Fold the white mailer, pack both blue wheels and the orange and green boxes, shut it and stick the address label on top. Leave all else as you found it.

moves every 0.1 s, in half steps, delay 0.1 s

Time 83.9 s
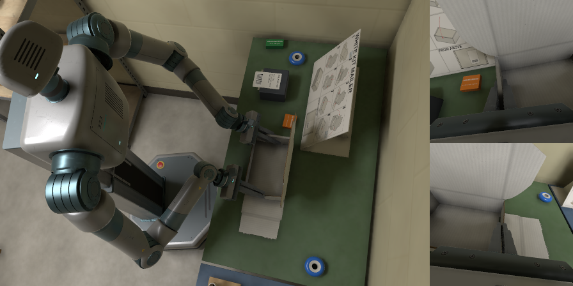C568 R487856327572567481477496403020e387812274 L507862385572568484475504403010e406802460

R472468505e496500499
R478438497506502509500e509496491
R488414482512502518500e527492483
R499416453517502532500e544484465
R499438426516502543500e553476450
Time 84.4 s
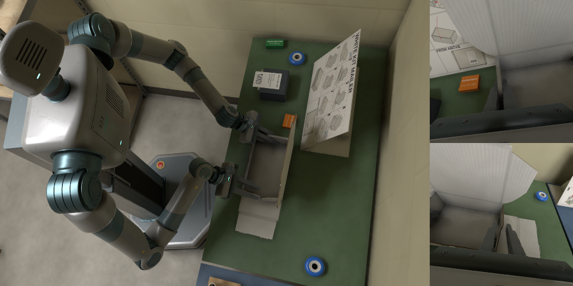C568 R483846326566573483477498403026e386811272 L506862384571568482473503404009e406802461

R495466403514500549500e554468438
R492482394512500553500e553464432
R489494389513500554500
R488500386512500553500
R484520385510500541500
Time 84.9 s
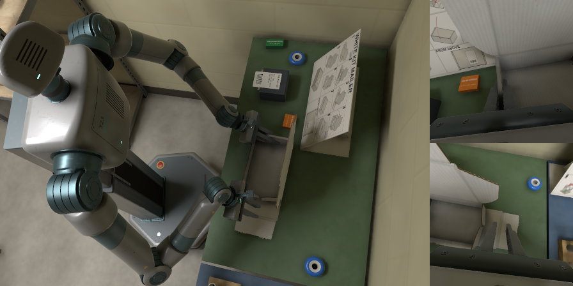C568 R481840303532594492477500403026e398803256 L506862384571568481472503404009e406802462

R483542390506500529500
R481576413
R485594438
R490576469
hold
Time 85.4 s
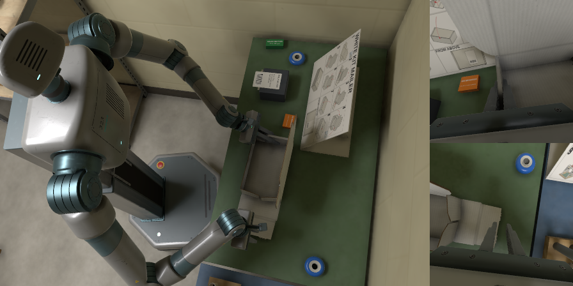C568 R478855286520598495477500403026e392800247 L506862384571568481472503404009e406802462

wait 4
R497500500
hold
hold
hold
R487512501500502500474
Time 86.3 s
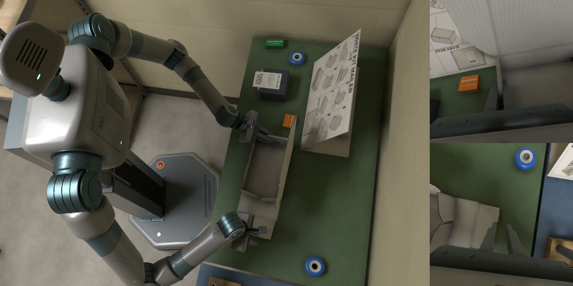C568 R478856286520598495477500403026e391800247 L506862384571568481472503404009e406802462

R476526503500506500500
R466538503500508500500
R466542503
R476540503500504500500
R486536502
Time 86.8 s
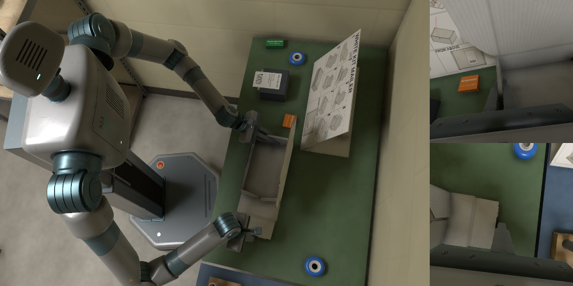C568 R472864286520598494473500404000e385802249 L506862384571568481472503404009e406802462

R496522502 L496506499
R498510503 L497506498
R501500513
R502498521 L497506498
R503498520
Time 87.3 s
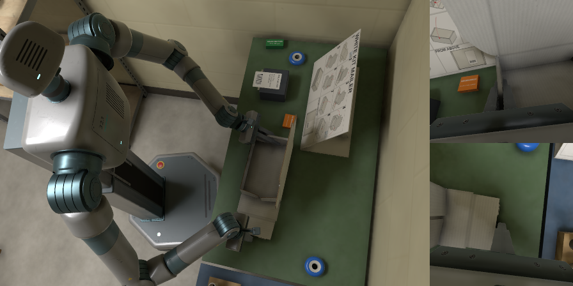C568 R472867287520598494473500404000e384802250 L506862384571568481472503404009e406802462

R503496512
R503488510504500498500
R501480508508500496500
R503472510511498495500
R502470511513498495500
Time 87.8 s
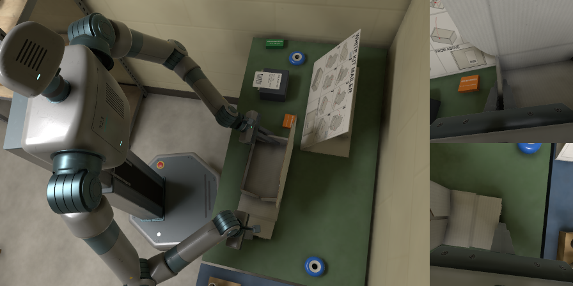C568 R473865289520598496473501404000e385803251 L506862384571568481472503404009e406802462

R502468514515498496500
R503466517518498496500
R505468521518498496500
R505470523519498494500
R506478526523498495500
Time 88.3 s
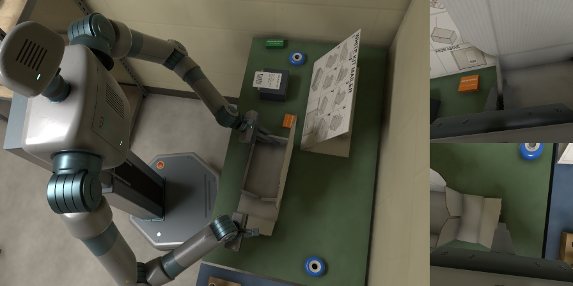C568 R474858291523597506474513404000e383801248 L506862384571568481472503404009e406802462

R506488529529496494500
R507498532533496492500
R507508535536494491500
R508518537536496491500
R508522537536496491500
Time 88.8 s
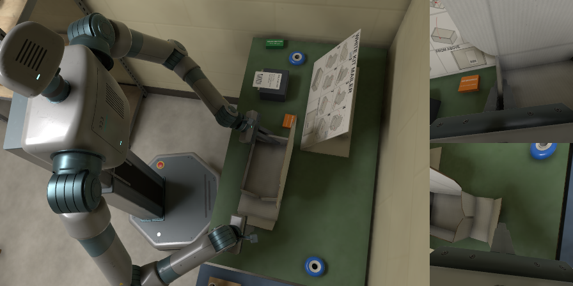C568 R475857297528592527477533408000e379800246 L506862384571568481472503404009e406802462

R508532537536496491500
R509534536535496493500
R506528526523498495500
R503512517515498496500
R500500517515498496500
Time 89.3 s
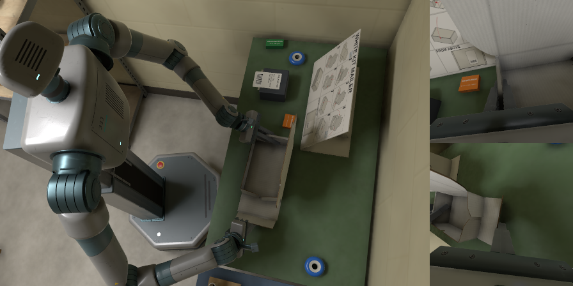C568 R477862302532582547482554418000e375801246 L506862384571568481472503404009e406802462

R502488521522496496500
R501478526531496495500
R503472527533496494500
R503476524526496494500
hold
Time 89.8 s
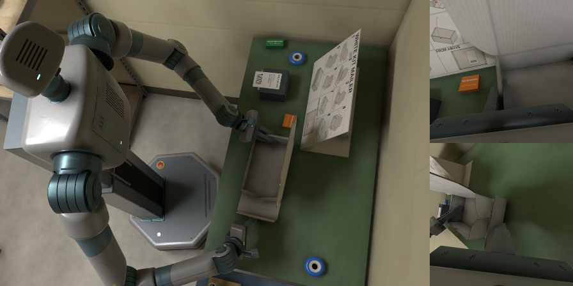C568 R478859305533571562486569429000e373800245 L506862384571568481472503404009e406802462

hold
hold
hold
R498500503
hold
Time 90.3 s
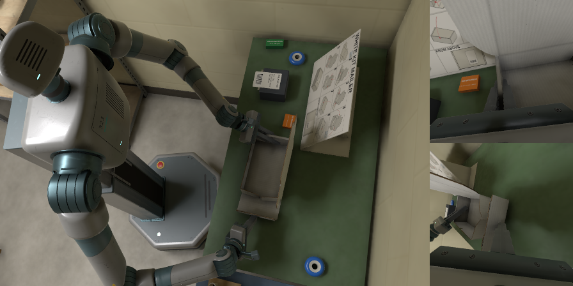C568 R478858306534569564487571431000e373800245 L506862384571568481472503404009e406802462

hold
R498496503500500500540
R498494503500500500540
R499490504500500500540
R500488507500500500511
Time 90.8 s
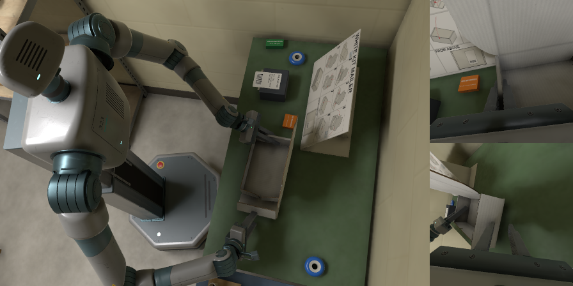C568 R478858306534569564486571431048e373800245 L506862384571568481472503404009e406802462

R505480523508498499500
R511472543514498498500
R516468560
R517472566
R517480569503498500500
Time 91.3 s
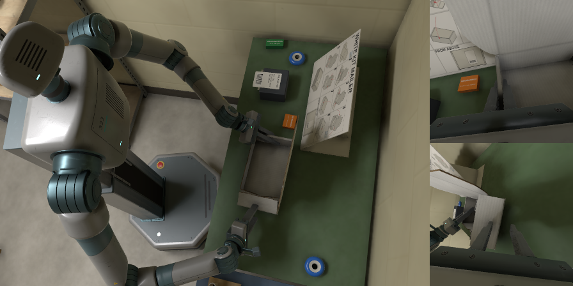C568 R480853312534564569488576436050e374801247 L506862384571568481472503404009e406802462

R514488569
R513494571500500500500
R510498569496500499500
R505500558483502500500
R500502542468506500500
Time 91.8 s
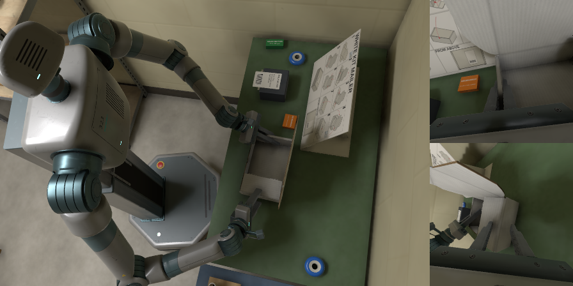C568 R484850327534565568488575435050e380806255 L506862384571568481472503404009e406802462

R500502527458508500500
R502502518454510496500
R503504512455510495500
R503506507453512493500
R503506507453512493500
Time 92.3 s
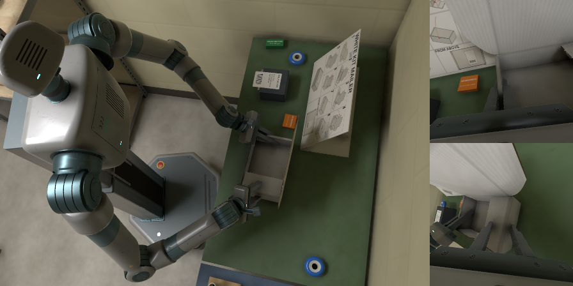C568 R484851331540581543484552416050e383809264 L506862384571568481472503404009e406802462

R503506507453512493500
R501508506454512492500
R502508504455512490500
R502510504457512489500
R503510502458512490500
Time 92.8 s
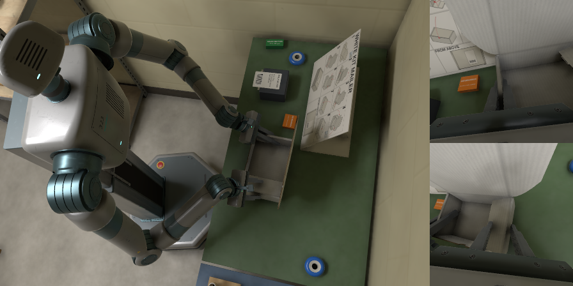C568 R485852332546588513479525406050e385812275 L506862384571568481472503404009e406802462

R502510501459512488500
R502510501460512487500
R500514500467508477500
R500518497478504469500
R503518490486498468500
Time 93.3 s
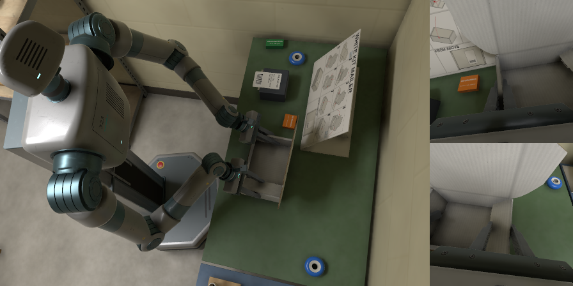C568 R486854332556581484472500404050e386815287 L506862384571568481472503404009e406802462

R507514476489494475500
R514512466490492480500
R517508463489492485500
R513504472493494490500
hold
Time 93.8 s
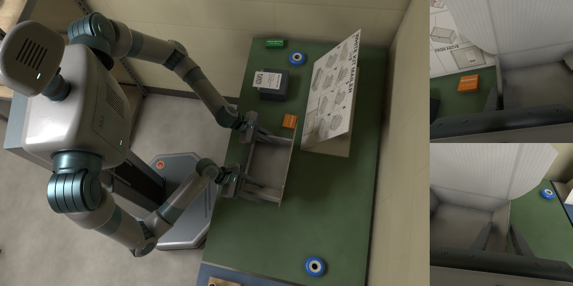C568 R488857327570569480477496403050e380814282 L506862383571568482472503404009e406802461

R501498491
R499498494498500499500
hold
hold
hold
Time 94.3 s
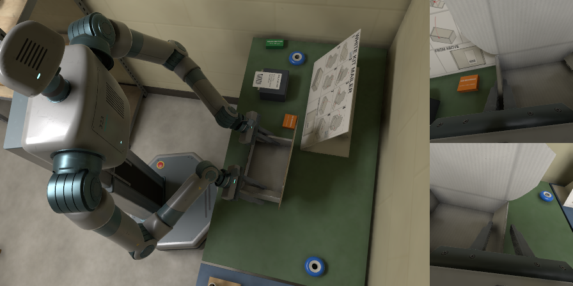C568 R488857327571568480477495403050e379814281 L506862383571568482472503404009e406802461

R500500497500500500460
R498500499500500500460
R500500497500500500461e508498496
hold
R499500502497500500500
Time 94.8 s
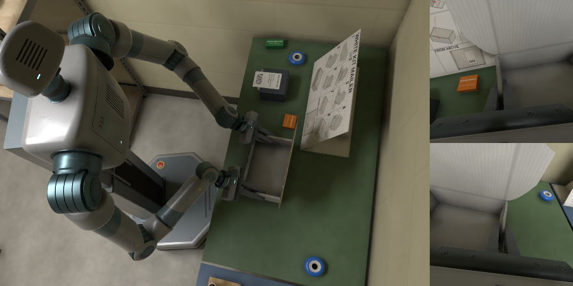C568 R488857326571568481477497403011e380814280 L506862383571568482473503404009e406802461

R499504502
R499506502
hold
hold
hold
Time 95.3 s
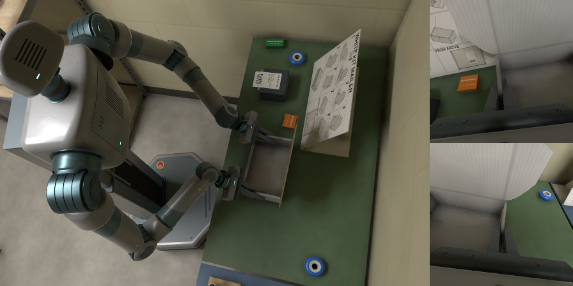C568 R488858326571568481476497403009e380814280 L506862383571568482473503404009e406802461

hold
hold
R498506503496498502504 L497500500506500499517
L497490500506500502500
L496454502508500513500e541480512
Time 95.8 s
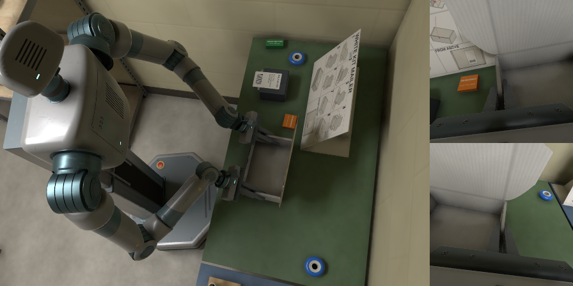C568 R488858326571568480476497403009e380814280 L506862384571568483473504404026e406802461

L496412499509500529500
L492384501511500540500
R497506500 L487382501513502544500
L489412502510502531500
L493452500506502519500
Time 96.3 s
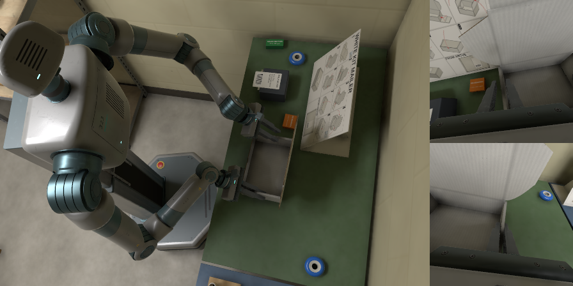C568 R488858326571568480476497403009e380814280 L505842384553584488472505404026e422794463

hold
hold
L498496499
hold
L502502497500498500495
L513510492498496499500
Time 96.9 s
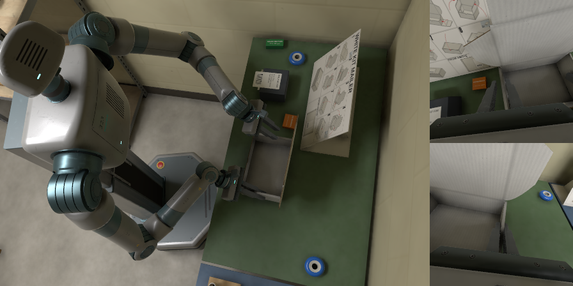C568 R488858326571568480476497403009e380814280 L504841384550586489471505404026e424793462

L516520492498494499500
L512530494500496500495
L504536498
L500544500500500500495e492506494
L498538499e492506497
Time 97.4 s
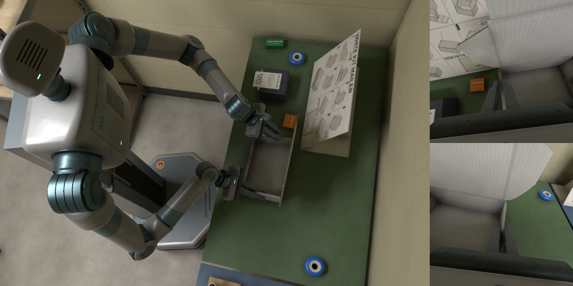C568 R488858326571568480476497403009e380814280 L507846383550586490474504404011e424794459

L497526500498500499497e494502498
L497502500500500500500e502500501
L497466498500500503497e512492504
L493448483494502508500e523488499
L487452453484504516497e525488489
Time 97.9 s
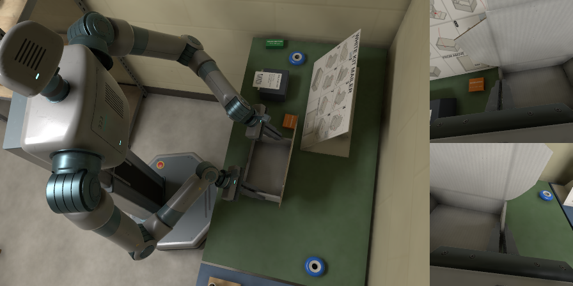C568 R488858326571568481476497403009e380814280 L507847383551585490474505404002e424794459

L480472429477508523500
L476488414471510526500
L475492408470510528500
L475492408469510530500
L475492408469510530500
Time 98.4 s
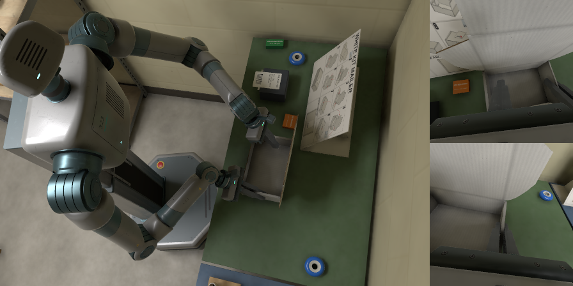C568 R488858326571568480476497403009e380814280 L502841367535590472470483406000e430793453

L475492411469510530500
L475492411469510530500
L474490410469510530500
L475490408469510530500
L473492404469510527500
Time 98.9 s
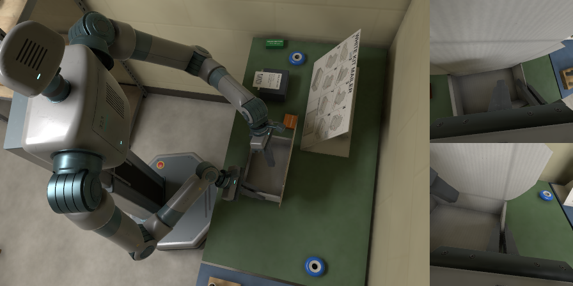C568 R488858326571568480476497403009e379814280 L497839348512586451470456415000e433794443

L472504399473508525500
L470524397480506518500
L474536413
L482542446495502504500
R497512500 L492540477
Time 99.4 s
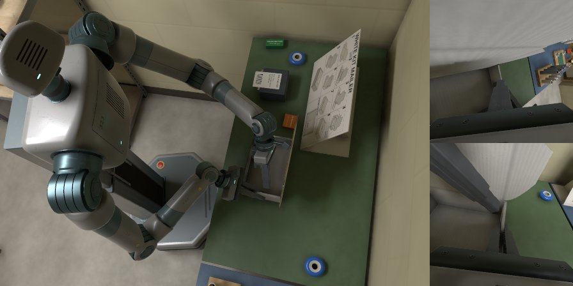C568 R488858326571568480476497403009e379814280 L491843328497578438474440425000e433796429

R497522500 L497538498
R497532500 L499538502
R497542500 L500538503
R497546500495498504504 L500544503
R497544500497498505504
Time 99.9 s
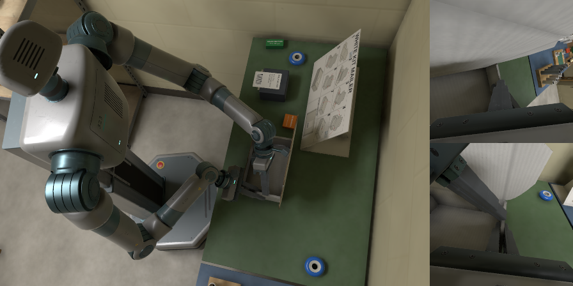C568 R488858326572567480476497403010e380814281 L490848326497577436473438426000e432796428

L500516497
R497528500 L500478497
R497520500 L501448513508498499500
R497508500 L506428539508498496500
R498502499 L508436572513498492500
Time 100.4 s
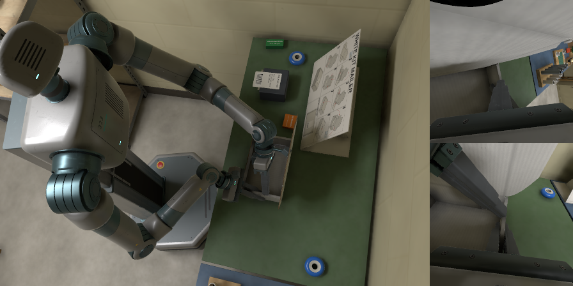C568 R488861326571568480476497403010e379814281 L491844327497578438474439425000e433796430

L503460586521496488500
L496476588528496485500e505482562
L493484586532494483500e504482557
L494488570527496487500
L495492541
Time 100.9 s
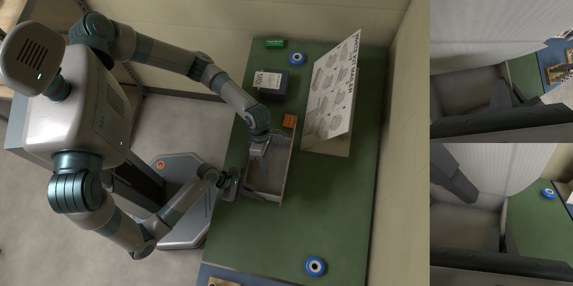C568 R489861326571568481477497403009e379814281 L492837345507587452471456415000e434793443

hold
L498500503
hold
hold
R497502500
hold
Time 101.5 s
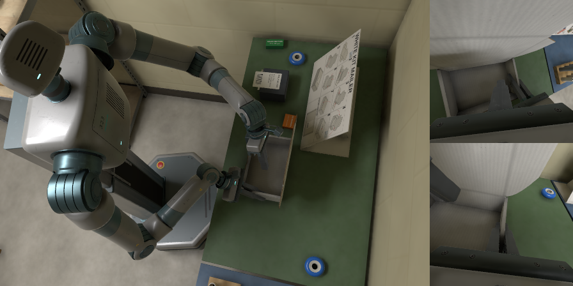C568 R488861326571568481477497403009e379814281 L492837349509589456471460413000e434792444

L497500500
hold
L496500502
hold
L497498500
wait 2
R498502499496500502540 L510500544507498497540
R498500499496500502540 L523502588513498495540
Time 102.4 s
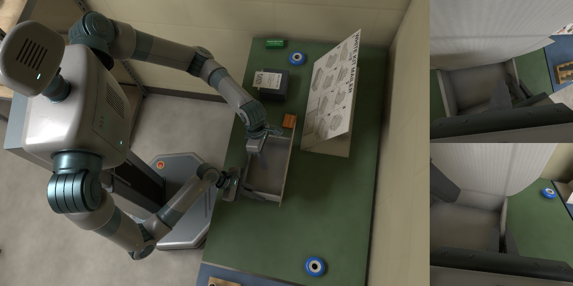C568 R488861326571568481477497403009e379814281 L491837349509589456471460413000e434792445

R498496499496500502540 L534504625519498491540
R499478502497500500540 L533504632519498491540
R499440502498500499540e512500494 L532502634520498492540
R498404496500500500525e518498488 L533502632520496492513
R493384478500498503500e523494472 L536502632520496492500
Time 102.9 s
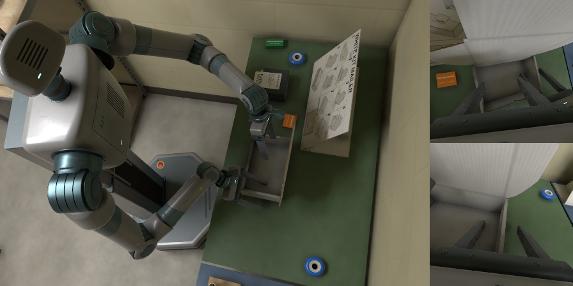C568 R488856327570568480477495403105e380814280 L499838374515594468471473408094e434787460

R489390453501494508500 L536502632520496492500
R481422420500490514500 L536502632520498492500
R478454393502486518500 L538504626520496492500
R484482375501484523500e508452368 L553516602523496492500
R499494371503482524500e519440364 L565532571523496492500
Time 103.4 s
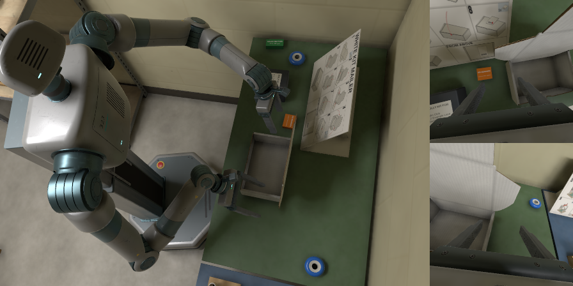C568 R486839316566573484483494402106e382811268 L506839399520596481472487405094e432782471

R530502379501482526500e544436379 L561564531519498494500
R560506393501482526500e567438403 L545586505513498495500
R583506407501484526500 L523572495
R594506417503484524500
R600504422503484524500 L500510500
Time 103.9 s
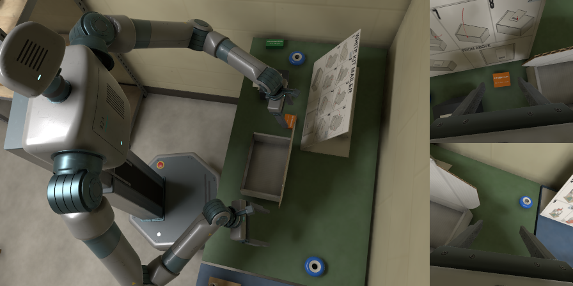C568 R495840289552585494498494400106e395796242 L518852407524597493473500404094e435782466

R599506423503484524500
R602504423504484522500
R602506423504484522500
R602508423502484521500
R598514425502486521500
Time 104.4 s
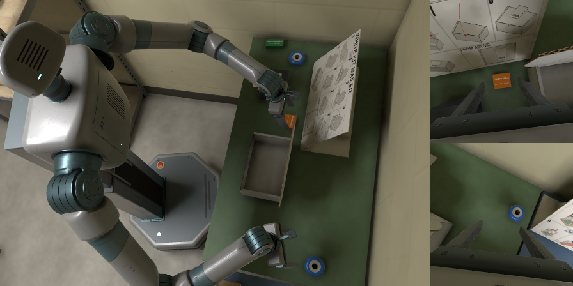C568 R514842274538593501510497401106e411787238 L518853407525597493473500404094e435783466

R580540439502488518500
R557562455501492513500
R529558477
R513532489499498502500
hold
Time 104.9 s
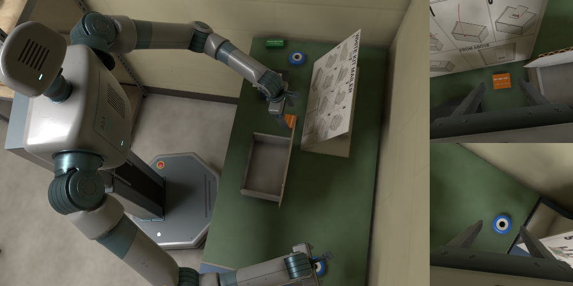C568 R531851261525597506519501402106e429781243 L518853407525597493473500404094e435783466

hold
hold
hold
hold
hold
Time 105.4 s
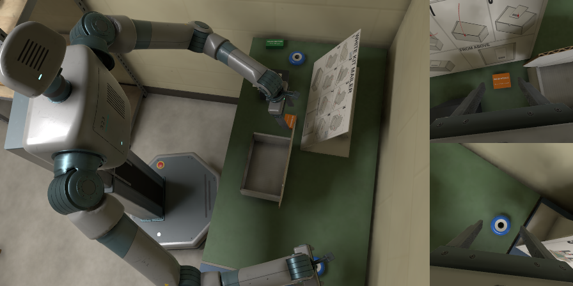C568 R531853261525597505519500402106e430781244 L518853407525597493473500404094e435783466

L499496502
hold
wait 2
R496526502 L503528500500502500500
R493552503 L503554500500504500500
R493566503 L501566498
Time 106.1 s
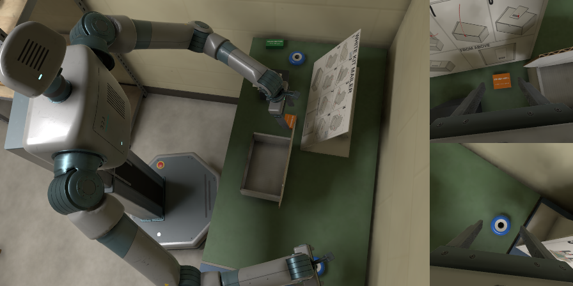C568 R531855261525597505519500402106e429782245 L519855407525597493473500404094e435784464

R496554499 L500556500
R497538500 L499538502
R497526500 L499526502
hold
R497504500
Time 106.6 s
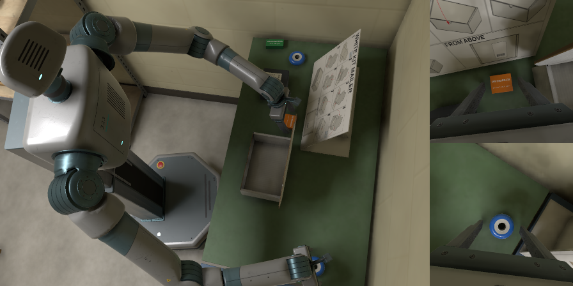C568 R531865261525597505519500402106e430784248 L519865407524597493472500404094e434786462

L497500500
hold
hold
L499498502
L499498502500500500460
L499498502500500500460
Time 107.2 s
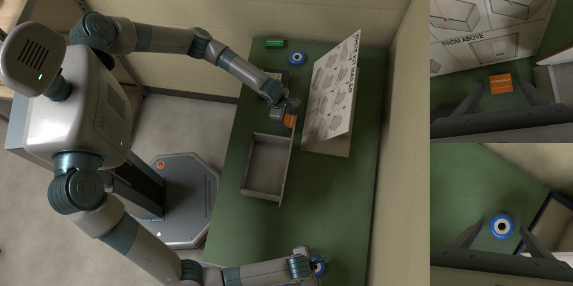C568 R530865261525597505519500402106e430784248 L519866407525597493472500404076e434786461

L499498502500500500460
L497498500500500500490
L499498502500500500490
L497498500498500499490
L499492502
L497480500
L499452502
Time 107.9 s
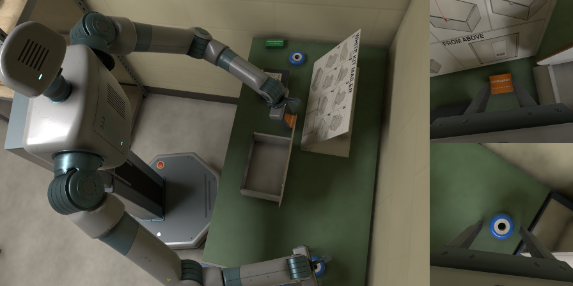C568 R530865261525597505519500402106e430784248 L519865407525597492472500404059e434786462

L497416500e517472524
L491388506
L475378514
L453394508
L432422486502498501500
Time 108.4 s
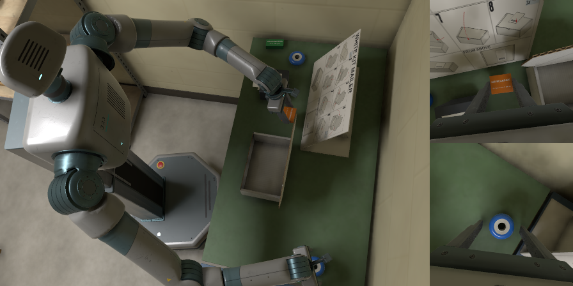C568 R531866261525597505519500402106e430784248 L517846408526596492472500404059e435781468

L421454449
L427478413
L437492389499498502500
L445498377
L449500375500498500500
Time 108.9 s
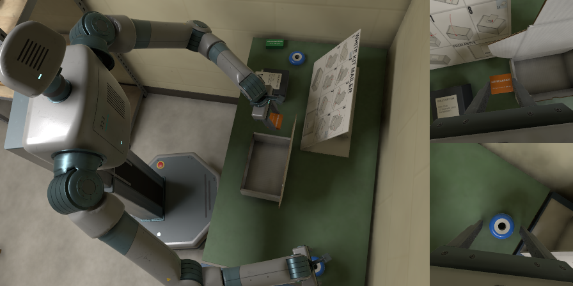C568 R530865261525597505519500402106e430784248 L503838394525596493473500404059e433783467

L448498377500498500500e518528412
L445498377
L447496378
L447498378500498500500
L448500377
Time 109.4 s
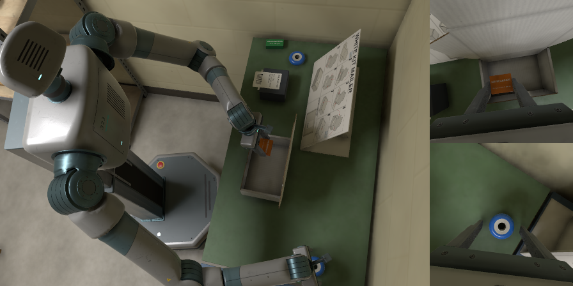C568 R530865261525597505519500402106e430784248 L490839365525597494474500403059e436791444

L451516384
L456540397
L466572424497498500500
L479600458e471524465
L489606485e472520487
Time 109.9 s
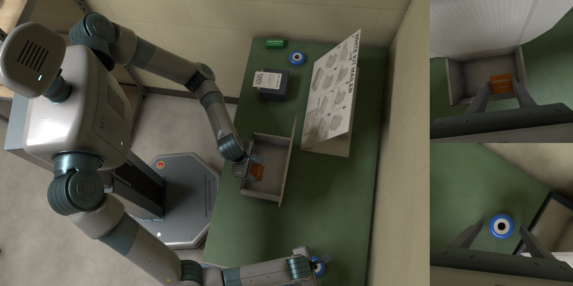C568 R530866261525597505519500402106e430784248 L482849345525597494476500403059e432797427

L497592500
L498568503
L498546503
L499526502
L498512503
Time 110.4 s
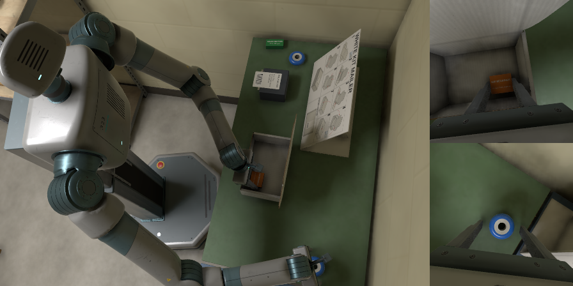C568 R530865261525597505519500402106e430784248 L482864345525597493476500403059e429799426

L499502502
hold
hold
R498498503498500499460 L499498502501500498514
R498498503500500500460 L499498502501500498511
R498498503500500500460
